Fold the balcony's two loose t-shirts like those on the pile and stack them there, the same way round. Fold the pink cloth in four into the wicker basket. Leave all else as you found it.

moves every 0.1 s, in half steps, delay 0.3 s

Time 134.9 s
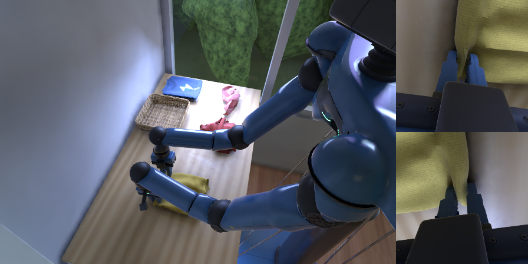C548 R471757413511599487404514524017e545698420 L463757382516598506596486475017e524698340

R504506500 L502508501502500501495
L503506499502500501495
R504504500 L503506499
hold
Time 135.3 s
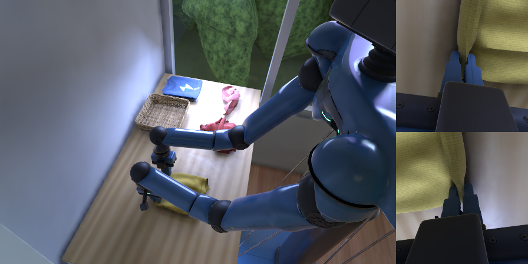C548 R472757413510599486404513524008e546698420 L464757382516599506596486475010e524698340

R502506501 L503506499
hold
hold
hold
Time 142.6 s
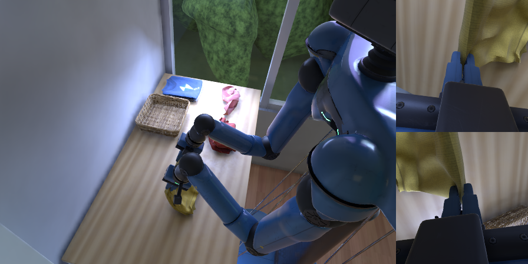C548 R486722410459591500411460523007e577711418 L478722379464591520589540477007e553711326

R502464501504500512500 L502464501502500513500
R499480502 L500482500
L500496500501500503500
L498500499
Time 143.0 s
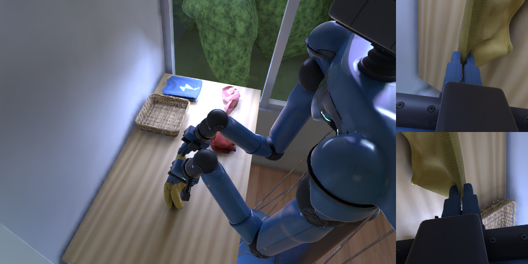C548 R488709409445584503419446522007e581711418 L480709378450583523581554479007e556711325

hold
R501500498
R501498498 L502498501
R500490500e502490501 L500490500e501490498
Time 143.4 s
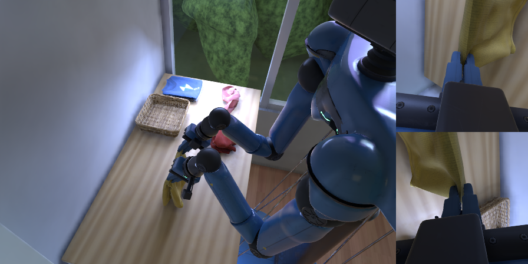C548 R488707410443582504420443521007e580711417 L480707378448582524580557479007e556711325

R500476500e504476500 L500476500e501476498
R500460500e502464501 L500460500e500462500
R502450501e496458500 L501450498e496458502
R502448501e496458500 L501448498e495458504
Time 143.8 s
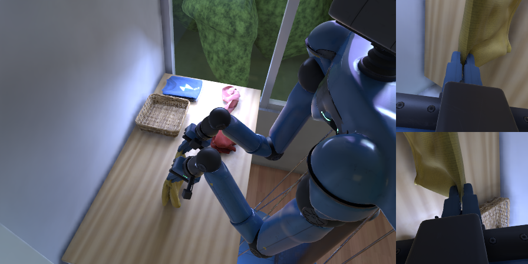C548 R488706409443582504420443521007e580711417 L480706378448582524580557479007e556711325

R500454500e498460499 L500454500e496458502
R500458500e500460500 L500458500e500460500
R500460500e502460501 L500460500e501460498
R500460500e502460501 L500460500e501460498
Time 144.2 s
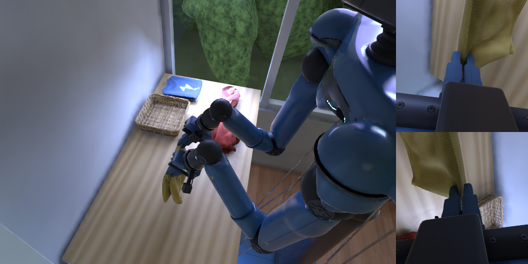C548 R488694409443582504420443521007e579699417 L480694378448582524580557480007e555699326

R500462500e504460500 L502462501e502460497
R500472500e512460503 L503472499e510460492
R500486500e512476503 L501486498e509476494
hold
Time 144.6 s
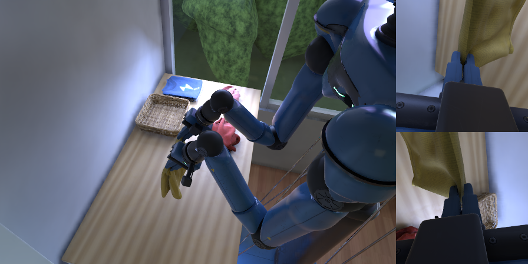C548 R488687409443582504420443521007e579693417 L480687378448582524580557479007e555693326

hold
R500498500
hold
hold
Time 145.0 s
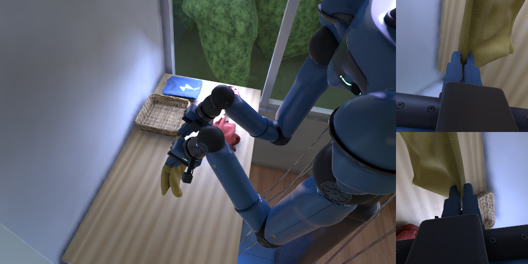C548 R488683409443582504420443521007e581687417 L480683378448582524580557479007e556687325

hold
hold
hold
B500499499
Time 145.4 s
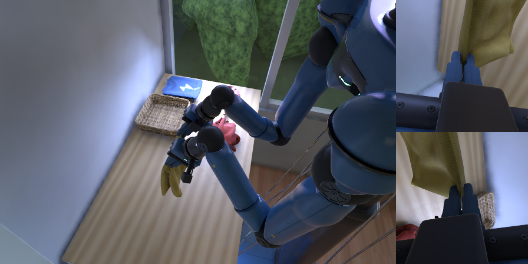C548 R488683409443582504420444521007e581687417 L480683378448582524580557479007e556687325

B501495498
B502487496
R501500503499500502500 B502478493
B503470490
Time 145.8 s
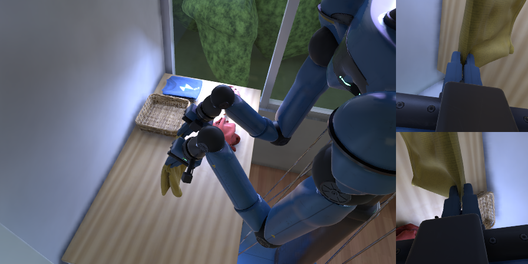C548 R488683410443582505420443521007e581687418 L480683378448582524580557479007e556687326

R503500511 B505462488
B505455485
B505449483
L501500503 B506445482
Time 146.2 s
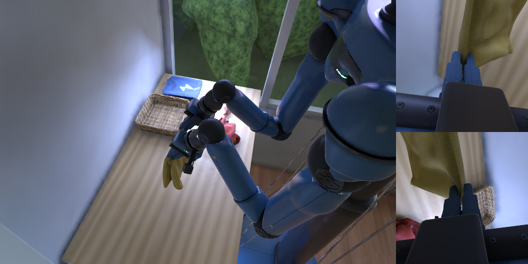C548 R491683423443582506421443523007e585687432 L482683392448582525579557478007e557687340

B507441481
B507439480
B507438480
B506438480
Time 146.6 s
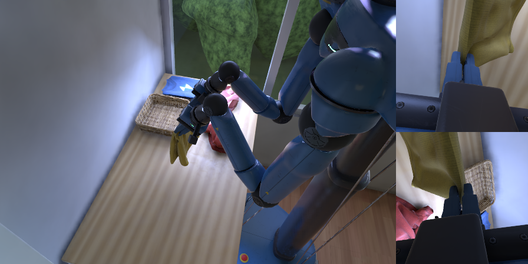C548 R496683448443582508422443527007e590687450 L486683417450582528578557474007e559687359

B506439480
B506441481
B506445482
B506450483
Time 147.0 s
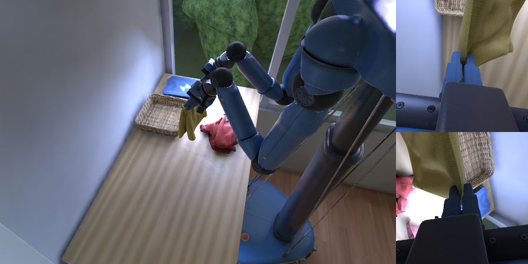C548 R508683486444582512424443532007e603687484 L496683456452582531576557468007e565687396

B505456485
B504463488
B503470490
B503479493
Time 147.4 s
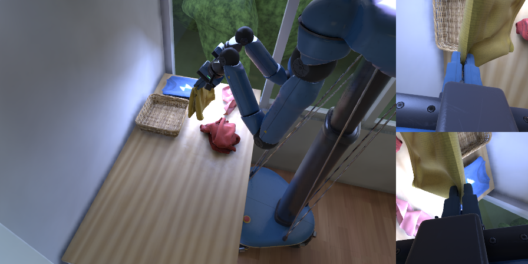C548 R518683512444582515426443536007e611687501 L504683482453582533574557465007e569687415

B502487496
hold
hold
R499498494
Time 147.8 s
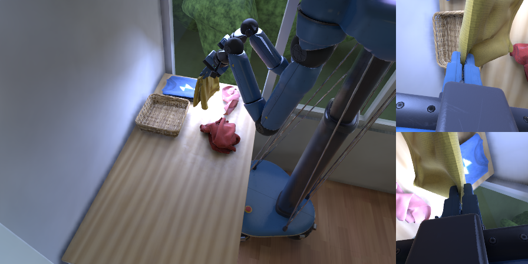C548 R524683528445582516427443538007e617687515 L510683499454582534573557462007e572687429

hold
hold
hold
hold
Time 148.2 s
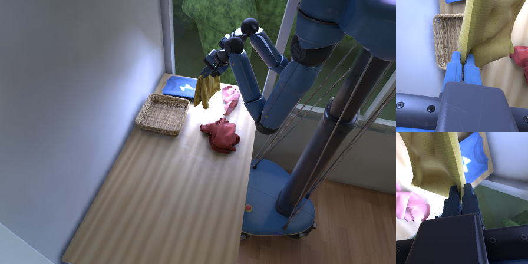C548 R525683528445582517427443538007e617687516 L510683500454582535573557463007e573687431

hold
hold
hold
hold
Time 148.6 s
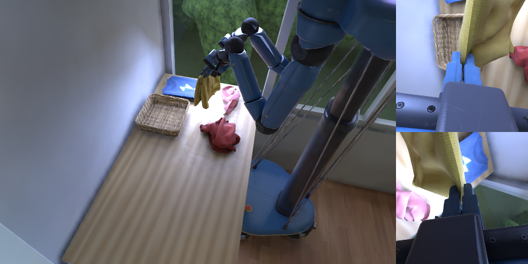C548 R525683529445582517427443538007e617687516 L510683500454582535573557462007e573687431

hold
hold
hold
hold
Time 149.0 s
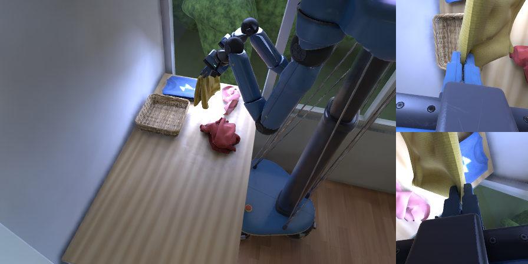C548 R525683528445582517427443538007e617687516 L510683500454582535573557462007e573687431

hold
hold
hold
hold
